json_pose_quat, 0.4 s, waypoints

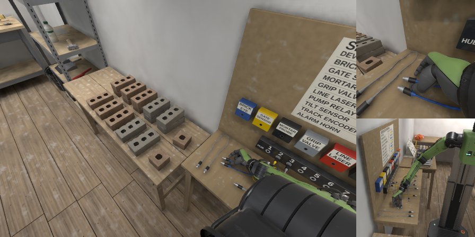R 336 -534 839, 50 31 -81, 54 -84 1, 15, tips 15 26 124, 15 68 125, 6 44 74, -10 40 66. Base. Head -34 46. Camera 117 -46 1624, 58 -39 -72, -56 -83 0
{"arm": {"position": [0.336, -0.534, 0.839], "rotation": [0.081, -0.912, -0.269, -0.299], "gripper": 0.015, "thumb": [0.015, 0.026, 0.124], "index": [0.015, 0.068, 0.125], "middle": [0.006, 0.044, 0.074], "ring": [-0.010, 0.040, 0.066]}, "base": [0.000, 0.000, 0.000], "head": [-0.599, 0.800]}

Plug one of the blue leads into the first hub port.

{"arm": {"position": [0.338, -0.533, 0.833], "rotation": [0.077, -0.912, -0.267, -0.302], "thumb": [0.014, 0.025, 0.124]}}
